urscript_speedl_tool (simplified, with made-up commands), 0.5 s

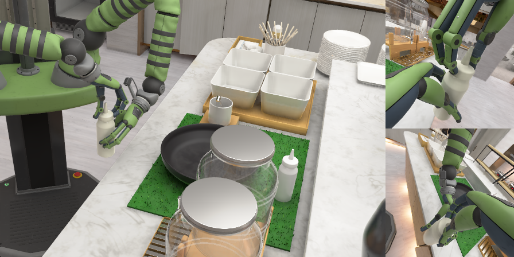R -222 793 1295, -4 100 -3, 89 5 45, 44, tips 16 10 146, 24 69 144, 6 69 144. L -230 891 1299, -74 62 -24, -24 10 97, 60, tips 14 -3 147, 23 -76 145, 6 -79 145. Camera 1013, 4 54 84, 100 -7 0

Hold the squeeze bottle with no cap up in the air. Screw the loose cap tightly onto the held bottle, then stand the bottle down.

right: speedl(in_tool([0.002, 0.000, 0.001, 0.02, 0.05, 1.40]), a=5)
right: rq_move(192)
right: set_thumb([0.000, 0.000, 0.000])
right: set_index([0.000, 0.000, 0.000])
right: set_middle([0.000, 0.000, 0.000])
left: speedl(in_tool([0.000, 0.000, -0.001, 0.00, 0.00, 0.00]), a=5)
left: rq_move(158)
left: set_thumb([0.000, 0.000, 0.000])
left: set_index([0.000, 0.000, 0.000])
left: set_middle([0.000, 0.000, 0.000])
